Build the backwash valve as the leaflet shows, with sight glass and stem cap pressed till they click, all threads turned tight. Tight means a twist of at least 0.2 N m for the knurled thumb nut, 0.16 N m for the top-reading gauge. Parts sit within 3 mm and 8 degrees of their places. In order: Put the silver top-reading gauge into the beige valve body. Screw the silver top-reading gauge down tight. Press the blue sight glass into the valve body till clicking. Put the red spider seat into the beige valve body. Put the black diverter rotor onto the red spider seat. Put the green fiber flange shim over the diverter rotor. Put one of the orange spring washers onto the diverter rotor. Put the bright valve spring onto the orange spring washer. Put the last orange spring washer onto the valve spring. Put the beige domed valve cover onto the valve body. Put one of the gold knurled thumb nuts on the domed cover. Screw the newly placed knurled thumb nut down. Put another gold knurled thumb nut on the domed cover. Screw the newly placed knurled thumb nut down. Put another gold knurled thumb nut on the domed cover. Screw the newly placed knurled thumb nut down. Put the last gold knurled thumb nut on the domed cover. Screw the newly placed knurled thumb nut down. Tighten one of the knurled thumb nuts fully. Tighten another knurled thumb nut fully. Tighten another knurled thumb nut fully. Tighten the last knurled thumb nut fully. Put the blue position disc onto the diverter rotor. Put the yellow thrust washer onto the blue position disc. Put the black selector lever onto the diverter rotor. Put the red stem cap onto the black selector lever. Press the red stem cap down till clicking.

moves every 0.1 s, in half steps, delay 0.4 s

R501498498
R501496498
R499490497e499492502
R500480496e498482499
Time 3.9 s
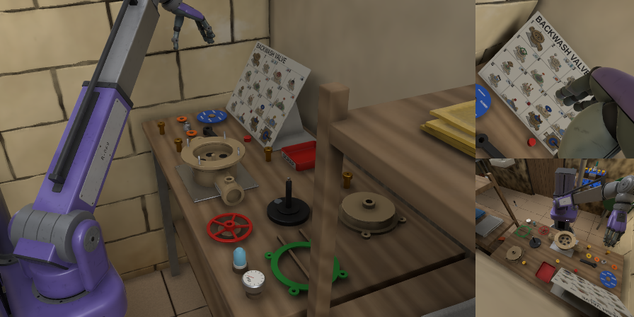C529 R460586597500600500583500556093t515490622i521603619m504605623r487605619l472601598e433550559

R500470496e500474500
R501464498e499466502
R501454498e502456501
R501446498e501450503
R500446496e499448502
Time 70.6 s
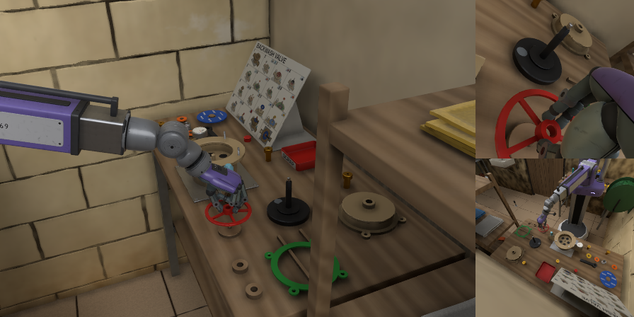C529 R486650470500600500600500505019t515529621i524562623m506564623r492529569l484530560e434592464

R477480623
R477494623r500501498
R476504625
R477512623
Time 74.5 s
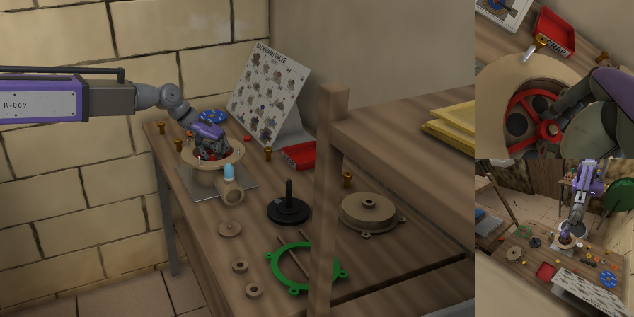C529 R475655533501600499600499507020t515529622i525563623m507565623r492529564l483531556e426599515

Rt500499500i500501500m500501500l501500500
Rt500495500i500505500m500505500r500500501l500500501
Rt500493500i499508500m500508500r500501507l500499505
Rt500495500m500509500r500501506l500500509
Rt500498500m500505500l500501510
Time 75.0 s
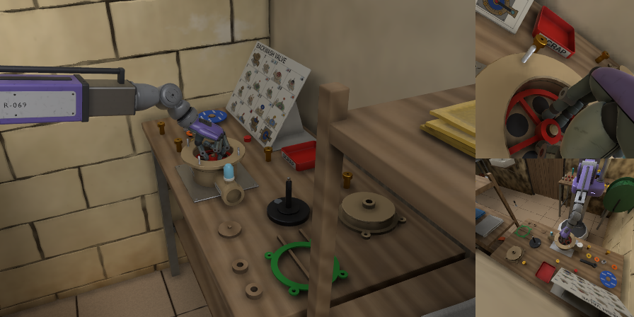C529 R475655533501600499600499507023t515527622i525564623m507566623r492529564l483531556e426600516

Rm500501500r500501503l500501505
Ri500501500m500498500r499501503
Rr499501503l500501502
R499498497r499501503
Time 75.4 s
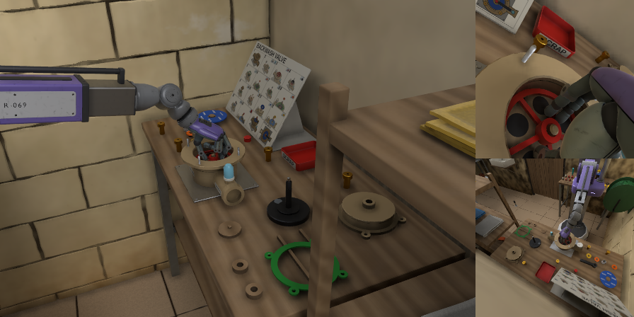C529 R475655533501600499600499507037t515522622i524572623m507575623r492530571l482531564e426600516

Rr500501503l500501502
Rl500501502
R501488498r500500502
R501474498l500500503
R502448495
R507416490500502500500
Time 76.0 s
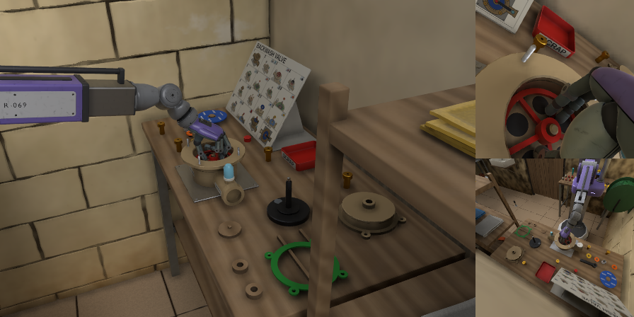C529 R475655533501600499600499507037t515521622i524573623m507573623r491531576l482532567e426600516

R528408471500508500500
R558422441500516500500
R583452419502522501500
R592476408502526501500
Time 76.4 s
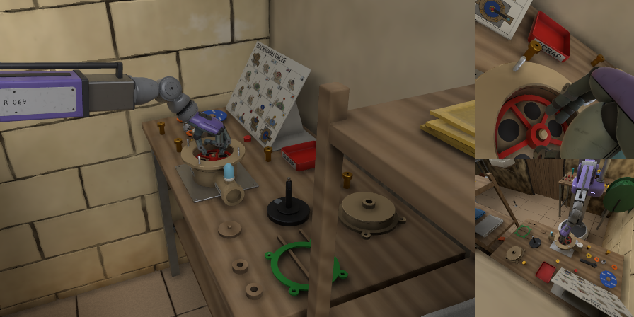C529 R476645533501600499600499507036t515522622i524573623m507573623r491531578l481532570e426591515

R596494405500526500500
R597504403498526499500
R597510403500526500500
R594514404500528500500
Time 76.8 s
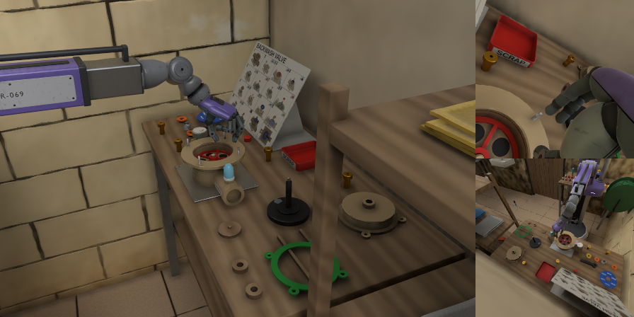C529 R490634519500600500600500493036t515522622i524573623m507573623r491531578l481532570e439582507

R592514408501526498500
R587512415499524497500
R572508429498520499500
R550506448498514499500
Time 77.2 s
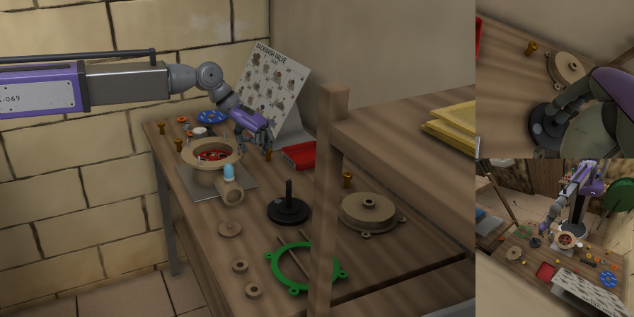C529 R510636499499600500597501474036t515522622i524573623m507573623r491531578l481532570e458583495

R528502469501508498500
R510500487
hold
R497498501498500499500
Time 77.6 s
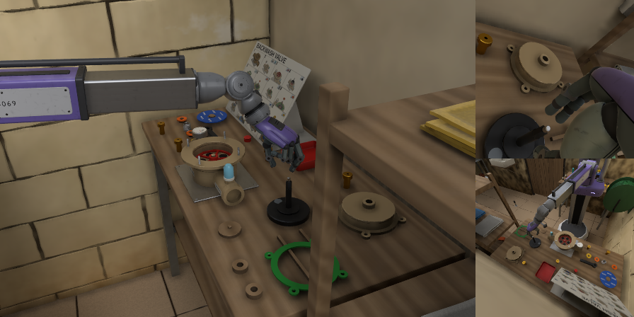C529 R525638485499600500592501461036t515522622i524573623m507573623r491531578l481532570e473585487

R498498499
hold
R498500499t500502500i500499500m500499500
R498512499t500505500i500496500m500495500
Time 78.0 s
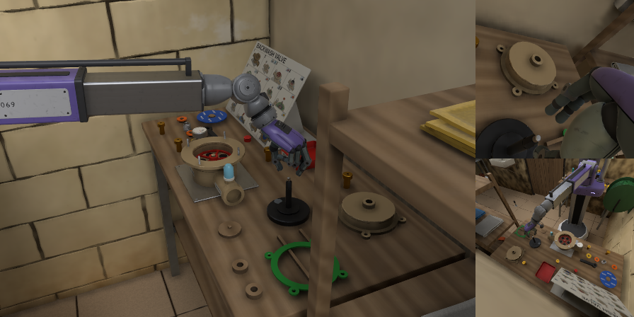C529 R526638483500600500592500460036t515522622i524573623m507573623r491531578l481532570e475586486

R496530500
R496552498t500501500i500498500m500499500
R498568499t501507498i499497499m500497499r500500499l501500500
R498560499t500500501i500499500m500499500r500500499l501500501
R498542499t501505499i500498500m500497499l501500500
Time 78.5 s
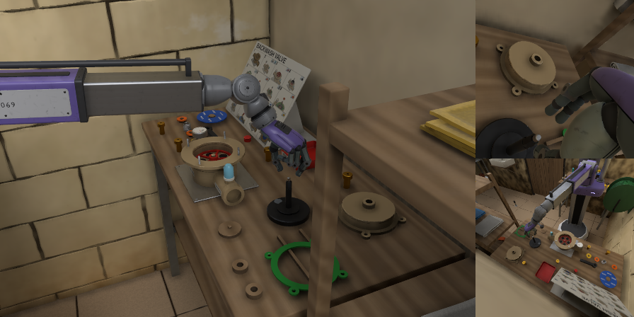C529 R526640483500600500592500460031t515524622i524571623m507570623r491531578l481532570e475588486

R498518499t501514496i499493499m499493498r500499496l501500498
R498506499t500499500i500501500m500501500r500499500l500500501
Ri500502500m500503501r500500501
Ri501504501
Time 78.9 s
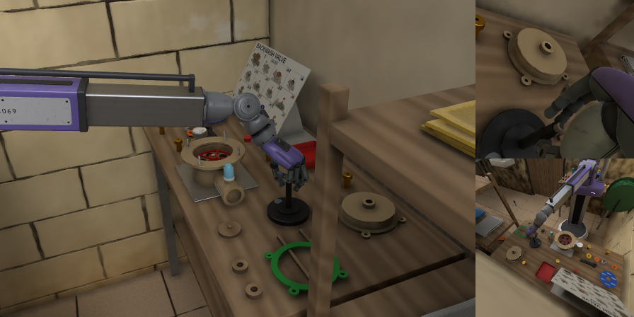C529 R526652483500600500592500460025t515528622i524568622m507567622r491531578l482532570e475599486

hold
hold
Rr500500499
hold
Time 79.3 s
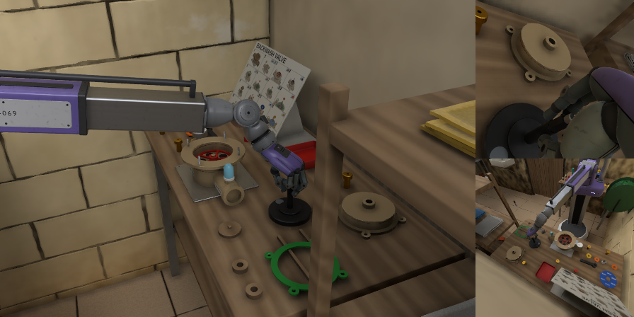C529 R526654483500600500592500460023t515529621i523568622m506567622r491531578l482532570e475600486

hold
R498482499
R498466499
R498442499
R498430499
R498436499
R498454499
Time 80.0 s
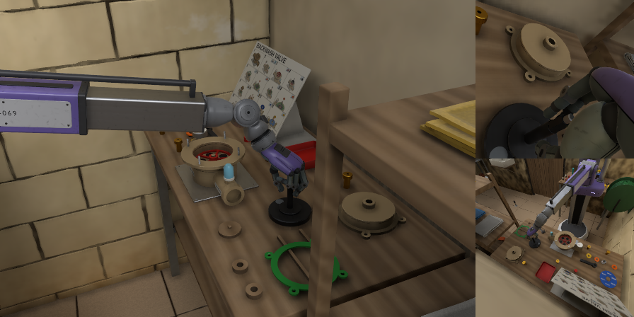C529 R526652483500600500592500460026t515527622i524568623m506568623r491531578l482532571e475597486

R498476499
R498490499
hold
hold
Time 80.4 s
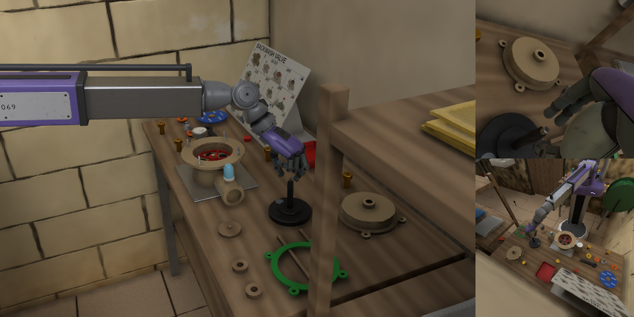C529 R526640483500600500592500460026t515527622i524568623m506568623r491531578l482532571e474587486

R503512499
R506530496
R506554496502502501500
R501566498
R500560500
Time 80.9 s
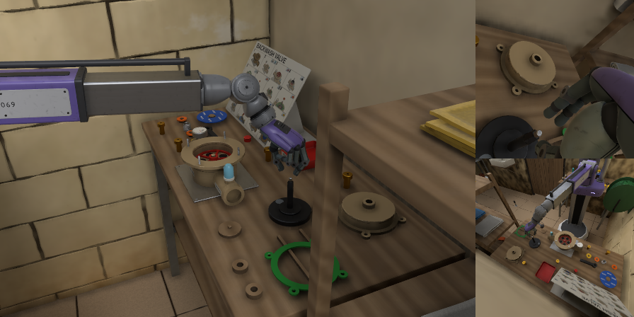C529 R526638483500600500592500460026t515527622i524568623m506568623r491531578l482532571e474587486

R498542499
R498520499
hold
hold
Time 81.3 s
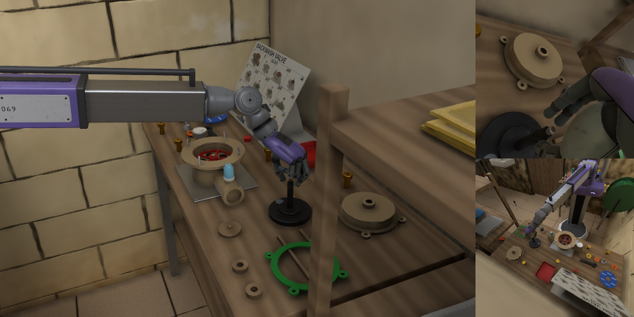C529 R527650483499600501591501459026t515527622i524568623m506568623r491531578l482532571e476597486

hold
R499498497t500503500i500496500m500497500
Rt500504500i500495500m500496500
Rt500504500i500494499m500496500
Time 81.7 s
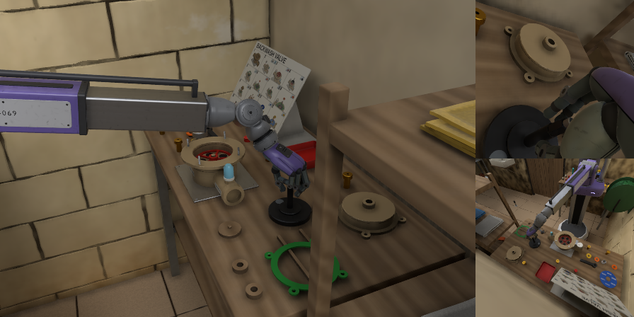C529 R527654483500600501591501459026t515527622i524568623m506568623r491531578l482532571e476599486

Rt500504500i500494499m500496500
Rt500504500i500495499m500496500
Ri500498500m500496500
Rt500499500m500496500
Ri500499500m500496500
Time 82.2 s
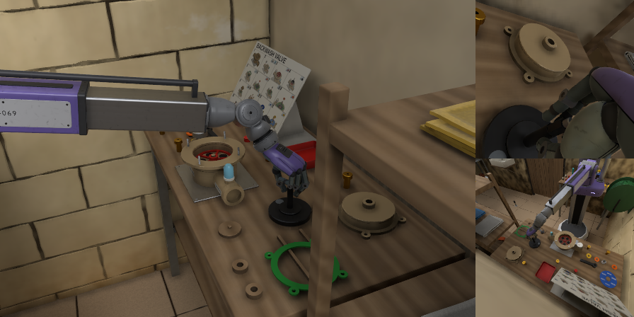C529 R527654483500600501591501459017t515531622i524562622m506564623r491531578l482532571e476599486

Ri500497499m500495500
Ri500495499m500495500
Rm500499500
Ri500501500m500501500
Rt500503499i499500500m500498499
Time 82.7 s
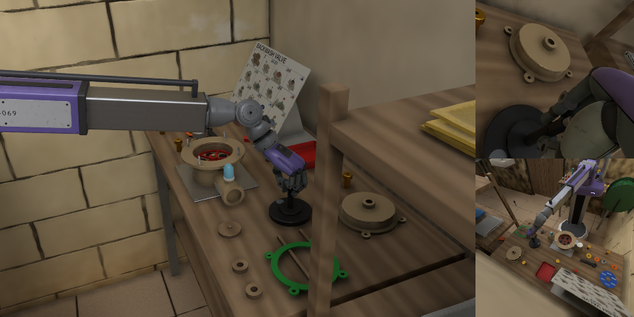C529 R527654483500600501591501459012t515532622i524559622m506559623r491531578l482532571e476599486

Rt501508498i499497499m500495498r500500498l501500499
Rt501512496i499494498m500493497r500499496l502499496
Rt501513496i499494498m499493497
R498492499r500499496l502499496
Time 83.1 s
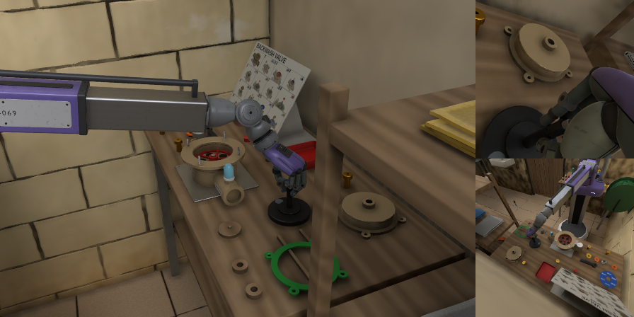C529 R527654483500600501591501459009t515532622i524556622m507556623r491531578l482532570e476599486

R498480499r500499496l502499496
R497460501500498500500r500499496l501499496
R494438504500496500500r500499496l501499496
R486416511500490500500t501510497m500495498r500499496l501500497
R475396521500482500500t501511497m500494498r500499496l501500497
R457392537500470500500t501512496r500499496
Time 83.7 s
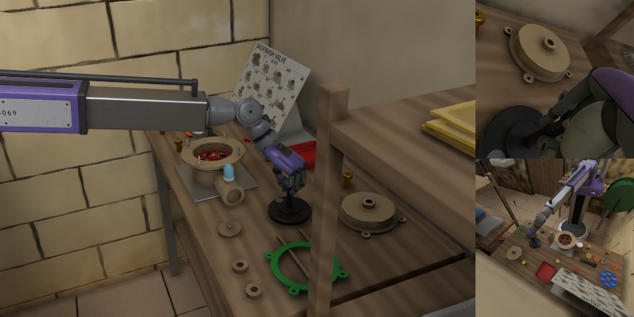C529 R527652483500600501591501459008t515533622i524556621m506555622r492530574l484530564e476596486

R439398556500458500500r500499496
R424416571500446500500m500494497r500500496l500501499
R415436580500438500500
R408454586502432501500
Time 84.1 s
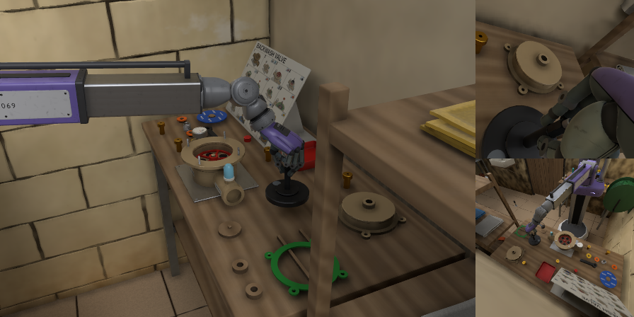C529 R524635486500600500595500468008t515533622i524556621m506555623r492529569l484530560e470580486

R408470586502432501500t500511496r500500497l500501499
R407482587502430501500
R407492587502432501500
R411502585502434501500
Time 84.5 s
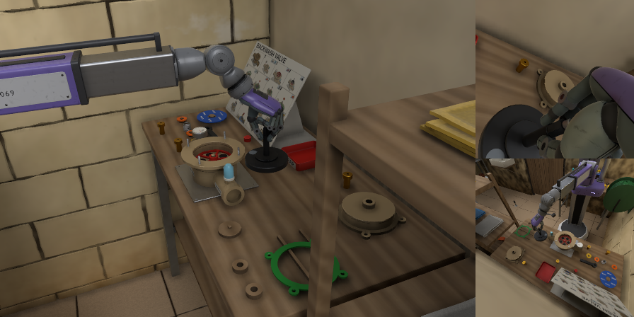C529 R508619501500600499600500506008t515533622i524556621m506555623r492529567l483530558e455569490

R412514583501434503500
R425530569501444503500
R443544553501458503500
R465548533502474501500
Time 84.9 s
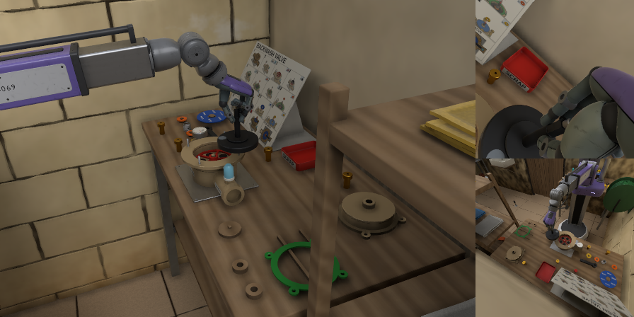C529 R490616519500600499586500551008t515533622i524556621m506555623r492528565l483531556e443567495

R484540515502486501500
R494526504
hold
hold
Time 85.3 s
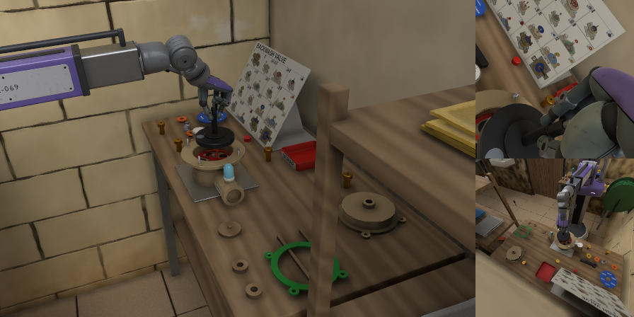C529 R476623532500600499563501577008t515533622i524556621m506555623r492528565l483531556e438573499

hold
R498506499500498500500
R499516502500494500500
R499520502
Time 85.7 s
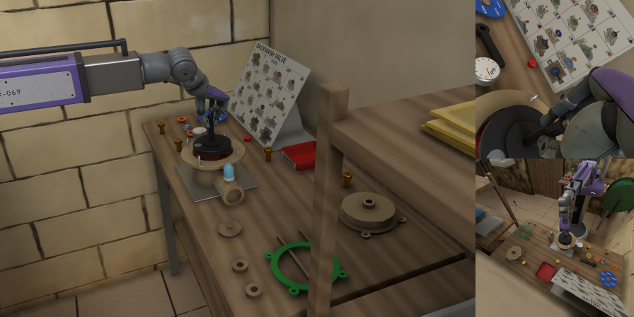C529 R475628533500600499560501580008t515533622i524556621m506555623r492528565l483531556e438576500

R498518499
R499522497
R499526497
R499526497
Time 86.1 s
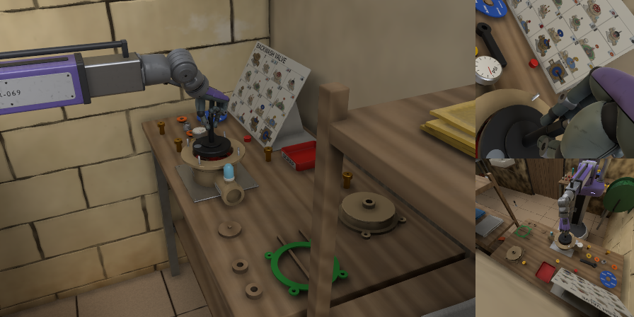C529 R475630533500600499558501581008t515533622i524556621m506555623r492528565l483531556e439579500

R498522499
R498512499
hold
hold
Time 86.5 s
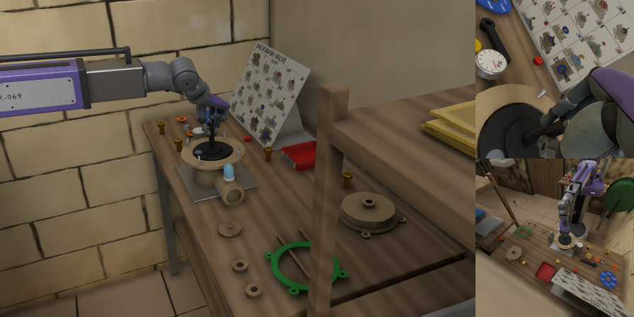C529 R475635533500600499558501581008t515533622i524556621m506555623r492528565l483531556e439583500

Rt500506498i499498499m500497498
Rt500501500i500501500m500501500r500501500
Rt500499500r500501500
Rr500499500
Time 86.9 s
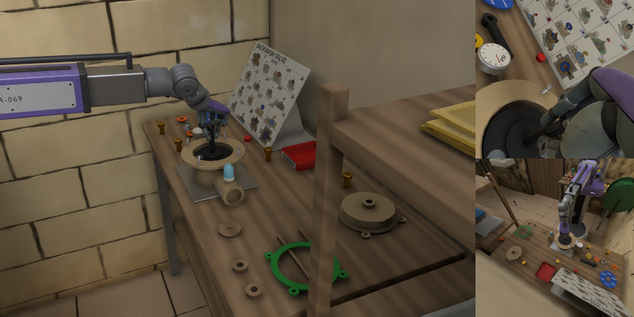C529 R475638533500600499558501581008t515533622i524556621m506555623r492528565l483531556e439585500

Rt500499500i500501500m500501500r500499500
Rt500499500
Rt500495500i500506501m500506500
Rt500493500i500511501m500512500r499501505l499500502
Rt500495500l499500508
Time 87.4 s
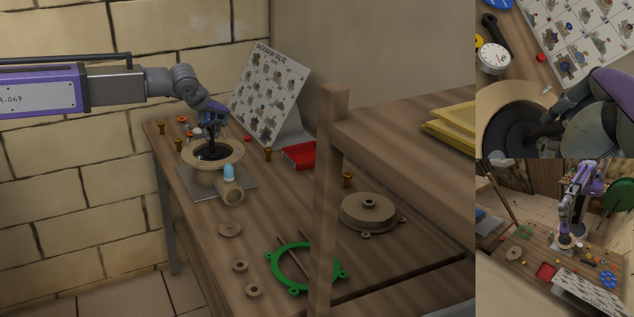C529 R475638533500600499558501581012t515531622i524558622m506557623r492528565l483531556e439585500

Rt500499500i500507501r500501505l499501511
Ri500502500r500502508l500501508
Rr500501503l500501503
Rr500501503l500501502
Rr500501503l500501502
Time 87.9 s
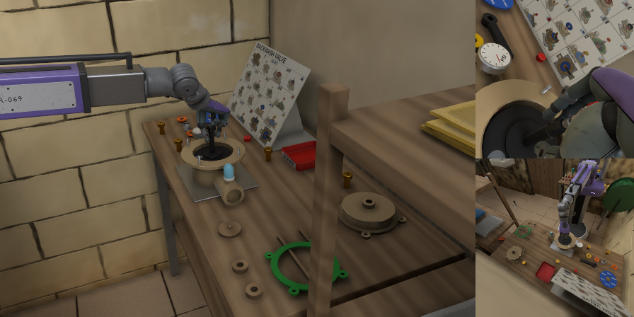C529 R475638533500600499558501581028t515525622i524568623m507568623r491529570l482531561e439585500

R501494498
R501484498l500500504
R499482497
hold
hold
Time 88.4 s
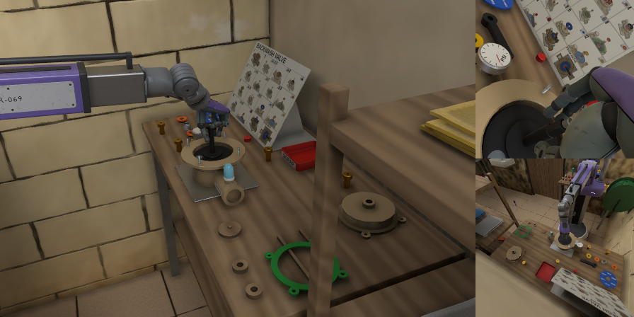C529 R475638533500600499558501581028t515526622i524569623m507569623r492531577l482533568e439585500

hold
hold
hold
Rt500496501i499505501m499497499
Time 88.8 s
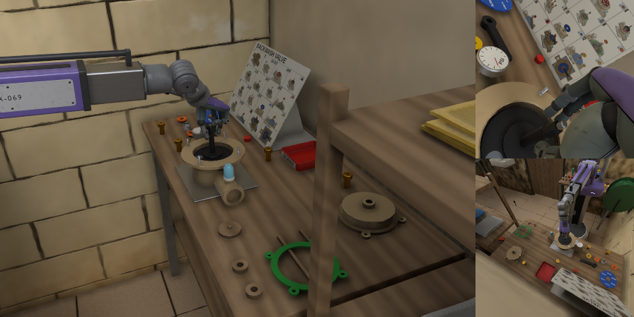C529 R475636533500600499558501581028t515526622i524569623m507569623r492531578l482532571e439583500

Rt499486502i497517500m499487493
Rt500473501i495527498m499478481
Rt500469499i494528495m500474471
Rt500477498i496519496m499481476
Rt500488498
Ri497503499m501495492
Rm501498494
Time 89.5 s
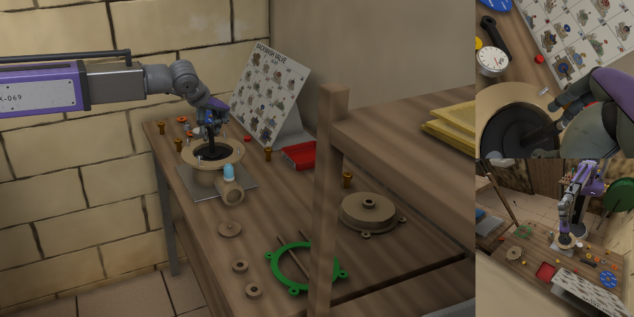C529 R475636533500600499558501581048t515508624i521590622m506552611r492531578l482532571e439583500

R500498496t500502500i498498500
R506500483500502500500t500505500i500495501
R512504464500506500500t500508500i500493502
R524512432500510500500t500510500i500491503
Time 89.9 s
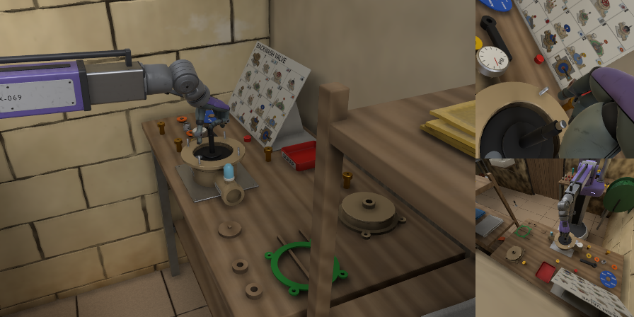C529 R475636533500600499558501581065t515491622i516604619m505537590r492531578l482532571e439583500

R533518403501514498500t500510499i500491502
R540522384500518500500t500511492i500489494
R542524374500520500500t500511487i500489488
R545524371500520500500t500509487i501489484
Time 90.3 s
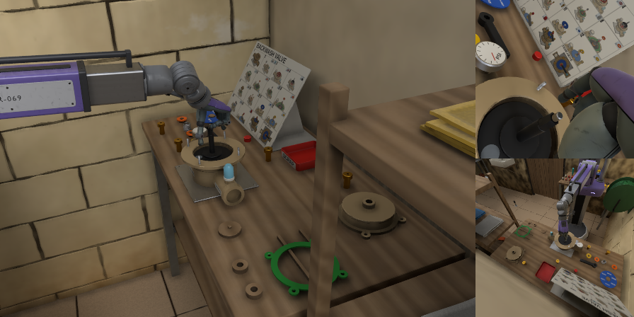C529 R477636529500600499560501580055t515497622i515598620m506537587r492531578l482532571e440584494

R545524371498520499500t501509491i501490489
R545524373498518499500t501509494i501490494
R545524371498520499500t501510495i501490498
R545522371498520499500t500504498i500499499
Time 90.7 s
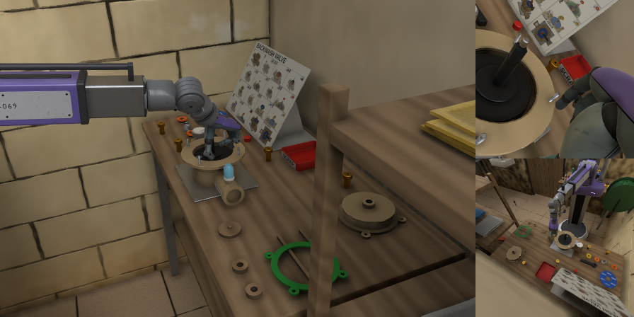C529 R485641505500600500570500572034t515511613i515584614m506537587r492531578l482532571e445588475

R545522373498520499500t501508498i501494498m500499497r500499497l501500498
R545524371498520499500t500501500i500498500m500500499r499500500l501500500
R545524373498520499500t500501500i500499500
R544524375498518499500t501505498i501494498m500499499r500500498l501500499
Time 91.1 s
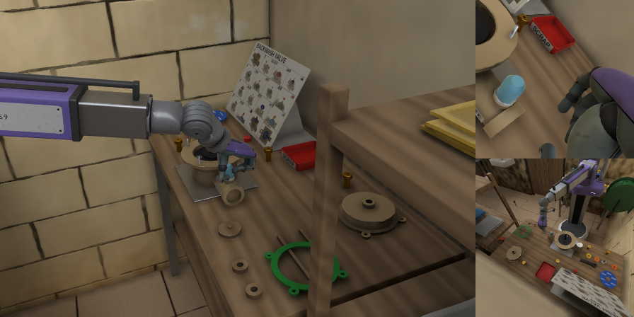C529 R495646479500600500579500562017t517522605i517572605m506536587r492531578l482532571e451593456

R544522375498518499500t501500500i500499500m500500501r500501500l500500501
R544522379500518500500t500501500i500498500r500500499
R539520390500518500500t500499501i500502502m500501502r500500501
R529516417498514499500i500501501
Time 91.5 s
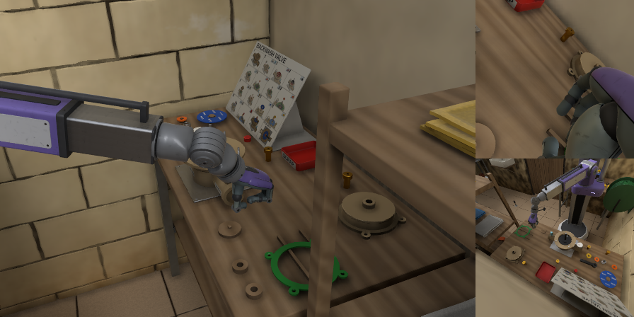C529 R504651453500600500586500550013t517525604i517570605m506536586r491531578l482532570e458597436

R518510447498510499500
R508502477498504499500
hold
R499498502
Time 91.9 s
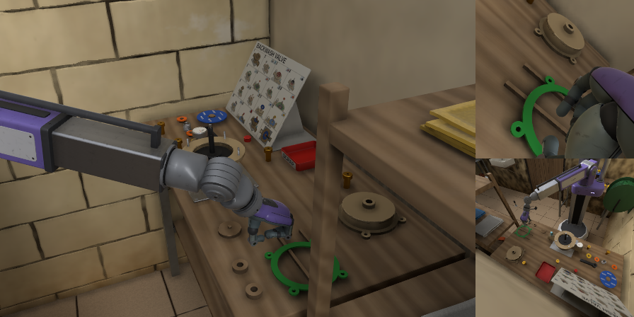C529 R512656429500600501592500539011t517527604i518568605m506536586r491531578l481532570e465601419

hold
hold
hold
hold
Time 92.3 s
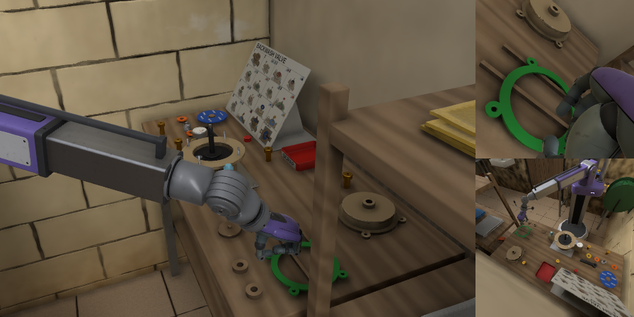C529 R514657424500600500593500537011t517527604i518569605m506536587r491531579l482532571e466602417

hold
R499498502
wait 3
R497514501
R497530501
R498552499
R498564499
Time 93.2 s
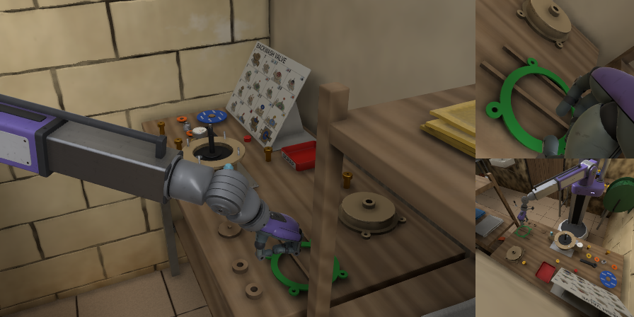C529 R514657425500600500593500537011t517527604i518569605m506536587r491531579l482532571e466602418

R498562499
R498542499
R497520501
hold
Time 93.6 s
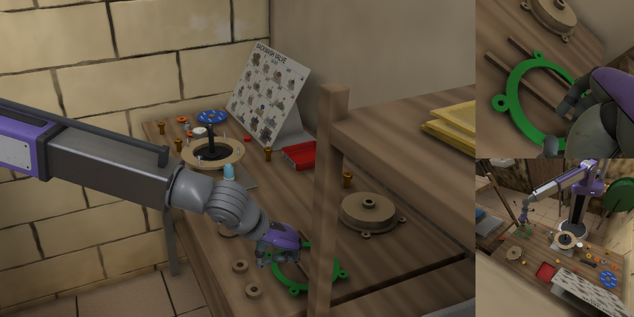C529 R514667425500600500593500537011t517527604i518569605m506536587r491531579l482532571e466610417

hold
hold
Rt500504500i500496500
Rt500505500i500495499
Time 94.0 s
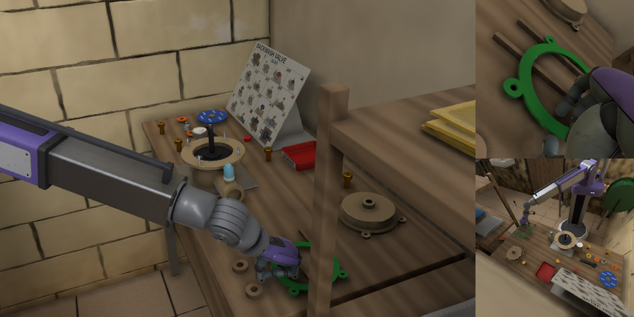C529 R514673425500600500593500537011t517527604i518569605m506536587r491531579l482532571e466615417

R500498500i500495499
Ri501495499
Ri501495499
Rt500501500i501495499
Rt500502500i500496499
